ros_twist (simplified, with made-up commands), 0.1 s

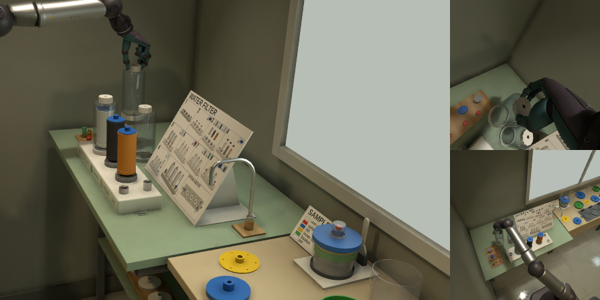R 729 242 306, 0 3 -100, 96 29 1, 34, tips 15 23 124, 24 71 125, 5 72 125, -10 41 57, -22 41 51. Base. Camera 90 -1597 744, 46 82 -35, 89 -46 8

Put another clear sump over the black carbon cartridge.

twist: {linear: {x: -0.097, y: -0.133, z: 0.220}, angular: {x: -0.02, y: -0.09, z: 0.41}}
gripper: {position: 0.019}
thumb: {thumb_x: 0.000, thumb_y: 0.000, thumb_z: 0.000}
index: {index_x: 0.000, index_y: 0.000, index_z: 0.000}
middle: {middle_x: 0.000, middle_y: 0.000, middle_z: 0.000}
ring: {ring_x: 0.000, ring_y: 0.000, ring_z: 0.000}
little: {little_x: 0.000, little_y: 0.000, little_z: 0.000}
cmd_vel: {linear: {x: 0.000, y: 0.000}, angular: {z: 0.00}}
